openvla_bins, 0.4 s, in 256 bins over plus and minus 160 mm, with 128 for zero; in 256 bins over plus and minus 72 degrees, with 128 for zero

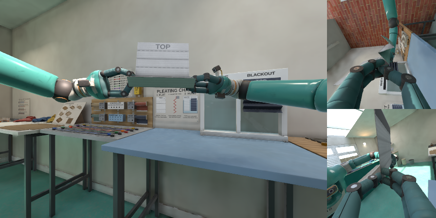R 86 -93 410, -96 -9 -27, -29 23 93, 0, tips 0 -5 145, 12 6 145, -12 7 145. L -92 -91 390, 99 -14 -5, 15 98 15, 0, tips 0 1 142, 12 -1 145, -12 -3 144. Base. Head 0 0. Camera 983, 0 -100 0

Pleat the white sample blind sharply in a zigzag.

141 128 127 131 128 128 0 128 101 146 128 150 139 128 148 138 128 130 126 142 128 128 0 128 128 128 128 128 128 128 128 128 128 128 128 128 128
